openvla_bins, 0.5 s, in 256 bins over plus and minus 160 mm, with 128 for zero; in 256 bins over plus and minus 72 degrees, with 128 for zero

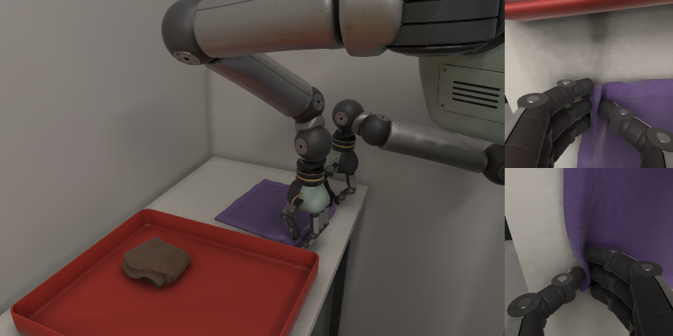R 218 79 1093, -6 89 45, -92 -23 33, 4, tips 0 -12 145, 23 6 146, 0 10 146, -23 7 146. L 117 157 928, -3 90 44, -82 -27 50, 6, tips 0 20 144, 23 -4 146, 0 -4 147, -23 -3 147. Base. Camera 1357, 0 -90 -43

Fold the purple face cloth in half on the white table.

128 128 128 128 128 128 0 128 129 128 128 126 128 128 130 128 128 125 128 128 129 128 128 128 128 0 128 119 126 128 132 126 128 132 126 128 132 126 128 128 128
